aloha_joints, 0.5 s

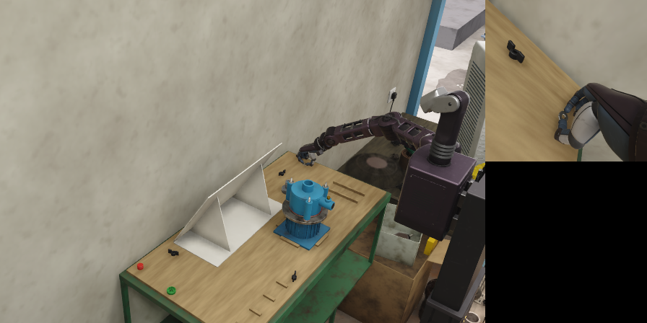R joints 80 41 -117 53 89 -21 23, 645 -328 11, 3 0 -100, 100 0 3, 7, tips 15 24 91, 15 50 92, 5 37 56, -8 34 51, -18 33 46. Torso joints 741. Base. Camera -232 1379 1238, 48 -69 -54, -80 -60 5
[1.394, 0.719, -2.041, 0.918, 1.548, -0.370, 0.397, 0.09, 0.015, 0.024, 0.091, 0.015, 0.050, 0.092, 0.005, 0.037, 0.056, -0.008, 0.034, 0.051, -0.018, 0.033, 0.046, 0.741, 0.000, 0.000, 0.000]

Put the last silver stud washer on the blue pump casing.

[1.592, 0.827, -2.132, 1.285, 1.350, -0.425, 0.576, 0.00, 0.015, 0.028, 0.089, 0.016, 0.045, 0.090, 0.005, 0.037, 0.054, -0.009, 0.035, 0.049, -0.018, 0.034, 0.044, 0.742, 0.000, 0.000, 0.000]
